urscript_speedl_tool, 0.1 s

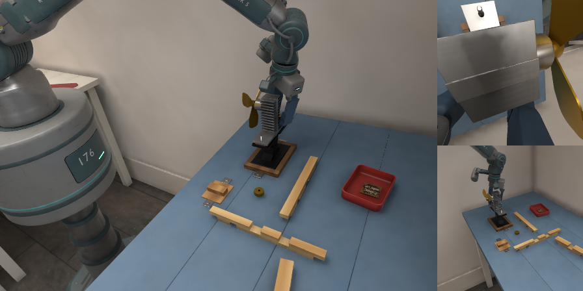R 115 420 729, -11 97 22, -45 -25 86, 34. Base. Camera 1340, -7 58 81, 99 12 0

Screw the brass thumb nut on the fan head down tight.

speedl(in_tool([-0.009, 0.029, -0.080, 0.03, -0.01, -0.05]), a=5)
rq_move(157)
set_base([0.000, 0.000, 0.00])
